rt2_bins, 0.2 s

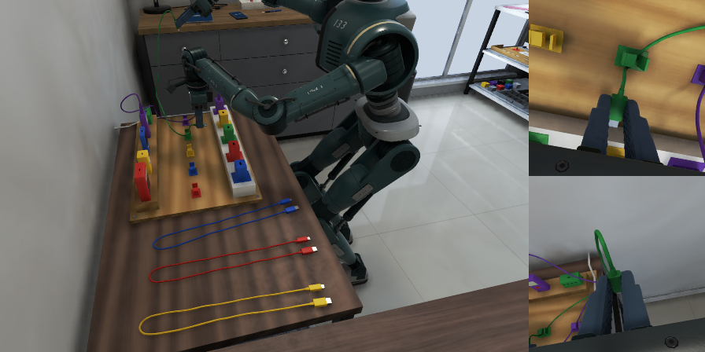R 605 -207 298, 79 14 -60, 17 -99 0, 11. L 547 57 55, 5 1 -100, 17 -99 0, 15. Base. Camera 417 1060 614, -6 -78 -62, -100 8 0

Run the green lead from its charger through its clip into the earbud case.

0 135 140 122 129 122 128 255 123 131 141 133 99 128 255 128 128 128
